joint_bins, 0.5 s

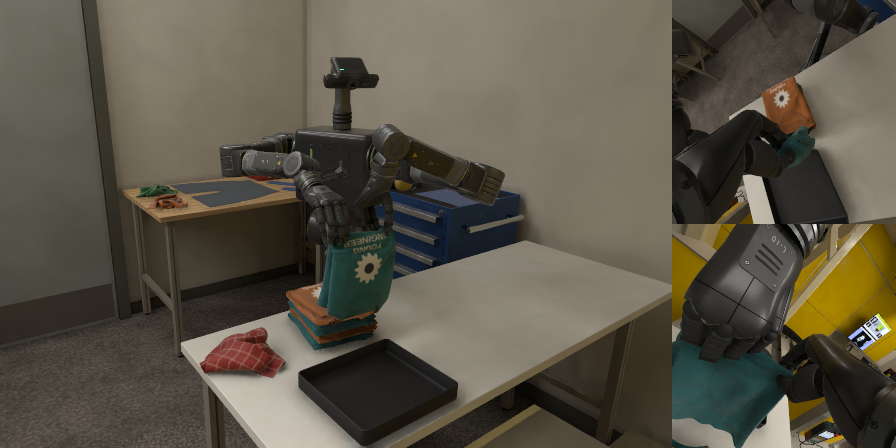R joints 92 -9 -86 70 64 -38 29, 481 302 1112, 19 34 -92, 44 81 39, 3, tips 15 43 122, 21 61 125, 4 61 125, -13 57 122, -27 58 110. L joints 84 68 -61 104 106 -107 -62, 372 361 1112, 8 38 -92, 19 90 39, 3, tips 20 -40 123, 21 -59 126, 4 -57 125, -13 -53 122, -27 -54 109. Torso joints 342. Base. Camera 1423 885 1482, -81 -51 -29, -54 84 2

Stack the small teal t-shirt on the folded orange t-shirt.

114 127 123 127 110 140 133 0 128 128 128 128 128 128 128 128 128 128 128 128 128 128 128 114 135 123 137 116 142 125 0 128 128 128 128 128 128 128 128 128 128 128 128 128 128 128 128 128 128 128
